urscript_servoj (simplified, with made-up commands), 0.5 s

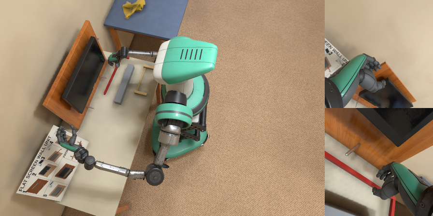R joints 15 26 -8 92 16 -63 19, 544 -317 781, 1 0 -100, 99 -16 1, 34, tips 15 22 124, 21 71 125, 4 71 125, -12 72 121, -27 74 109. L joints 24 67 -6 94 -43 34 -151, 574 326 1201, 28 -96 4, -96 -27 3, 38, tips 15 -20 124, 21 -73 125, 4 -73 126, -13 -73 122, -27 -75 109. Torso joints 286. Base. Camera 25 576 2302, 6 -35 -93, -99 -13 -2
right: servoj([0.2644, 0.4595, -0.1379, 1.6038, 0.2737, -1.0987, 0.3354])
right: rq_move(165)
right: set_thumb([0.015, 0.022, 0.124])
right: set_index([0.021, 0.071, 0.125])
right: set_middle([0.004, 0.071, 0.125])
right: set_ring([-0.012, 0.072, 0.121])
right: set_little([-0.027, 0.074, 0.109])
left: servoj([0.4108, 1.1760, -0.1024, 1.6402, -0.7476, 0.5852, -2.6329])
left: rq_move(155)
left: set_thumb([0.015, -0.020, 0.124])
left: set_index([0.021, -0.073, 0.125])
left: set_middle([0.004, -0.073, 0.126])
left: set_ring([-0.013, -0.073, 0.122])
left: set_little([-0.027, -0.075, 0.109])
set_torso([0.286])
set_base([0.000, 0.000, 0.0000])

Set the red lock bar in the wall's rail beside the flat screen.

right: servoj([0.2661, 0.4403, -0.1405, 1.5949, 0.2273, -1.1007, 0.3784])
right: rq_move(164)
right: set_thumb([0.016, 0.022, 0.124])
right: set_little([-0.028, 0.074, 0.109])
left: rq_move(154)
left: set_ring([-0.013, -0.074, 0.122])
